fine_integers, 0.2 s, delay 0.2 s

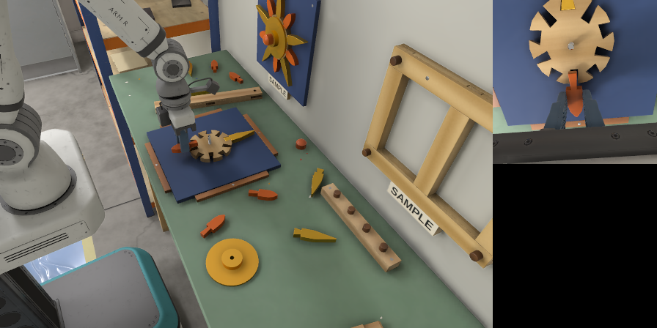R 398 -74 50, -1 0 -100, -9 -100 0, 21. Camera 192 -730 639, 36 61 -70, 86 -51 0
39781,-7420,4977,31353,-1377,-88,2084

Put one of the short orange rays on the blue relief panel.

39673,-7556,4763,31355,-1366,-94,0
